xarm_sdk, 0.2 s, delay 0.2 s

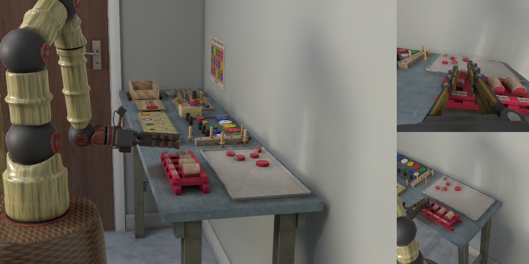R 493 153 94, 95 -31 -12, -28 -94 18, 22. Base. Camera -275 -1408 600, 47 84 -27, 88 -48 1
arm.set_servo_cartesian([492.9, 153.4, 94.4, 122.3, -77.6, 40.4])
arm.set_gripper_position(144)
base.move(0.0, 0.0, 0.0)

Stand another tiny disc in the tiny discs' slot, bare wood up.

arm.set_servo_cartesian([484.8, 167.8, 83.3, 103.4, -71.3, 59.7])
arm.set_gripper_position(96)
base.move(-0.1, 0.0, 0.0)
